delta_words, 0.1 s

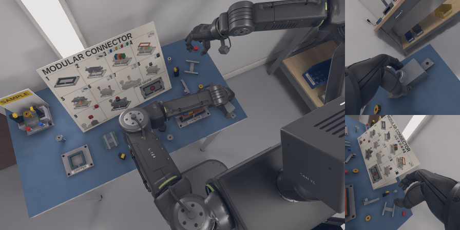R 109 611 470, 0 100 0, -90 0 44, 30, tips 13 18 105, 20 61 105, 6 60 105, -9 33 56, -18 33 50. L 256 841 374, 0 100 0, -77 -1 -64, 41, tips 12 -12 104, 20 -66 105, 5 -66 105, -8 -34 53, -18 -33 48. Base. Camera 1711, 4 94 35, 100 -4 0

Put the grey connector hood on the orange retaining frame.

R right 0 close 1t500500500i500499500m500500500r500500500l500500500 L up 3 close 15t502479496i499510499m500510498r500500498l501500498 B500500500
